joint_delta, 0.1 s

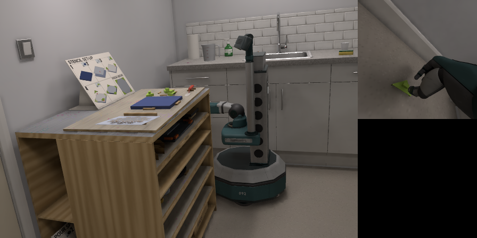R joints 13 83 83 -22 -5, 620 -120 70, -3 -5 -100, 99 -16 -2, 13, tips 15 27 124, 15 66 125, 6 43 74. Torso joints 126. Base. Camera -269 2196 1227, 32 -91 -28, -95 -30 -9

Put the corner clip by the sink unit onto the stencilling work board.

R497531470495463498t500503499i500497499m500500498
